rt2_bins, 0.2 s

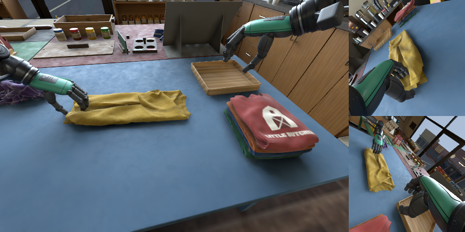R 588 -234 195, 18 19 -97, 65 72 26, 46, tips 15 17 125, 21 77 126, 4 77 126, -13 77 122, -28 79 109. L 620 296 17, 0 -7 -100, -9 99 -7, 46, tips 15 -16 124, 21 -77 125, 4 -78 125, -13 -78 122, -27 -80 110. Base. Head -6 30. Camera 204 -10 378, 70 -9 -71, -10 -99 3

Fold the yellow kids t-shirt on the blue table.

0 128 128 128 128 128 128 134 128 128 128 128 128 128 128 128 128 128 128 128 128 128 128 127 127 128 128 128 128 135 128 127 128 128 128 128 128 129 128 128 132 128 128 130 128 128 128 128 128 128
